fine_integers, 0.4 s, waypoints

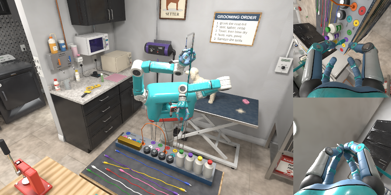R 413 2 1681, 67 8 74, 44 76 -48, 6, tips 0 -5 123, 16 0 123, 0 14 123, -6 0 124. L 380 9 1189, 59 -11 -80, -69 -58 -43, 44, tips 0 28 123, 29 0 123, 0 -29 123, -28 0 123. Base. Camera 1360 -329 1923, -87 8 -48, 9 100 -1
41294,242,168103,-3349,6792,-6460,562,0,-454,12284,1555,0,12309,0,1448,12255,-600,0,12448,38006,937,118949,-24706,13336,-9008,4396,0,2829,12312,2876,0,12313,0,-2907,12344,-2845,0,12277,0,0,0

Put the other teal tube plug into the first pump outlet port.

41302,233,168112,-3347,6790,-6460,0,0,497,11745,150,100,11606,-100,154,11563,1126,0,11343,41102,150,113636,-24716,13339,-9009,4424,0,2796,12242,2905,0,12343,0,-2921,12327,-2856,0,12272,-20,0,0
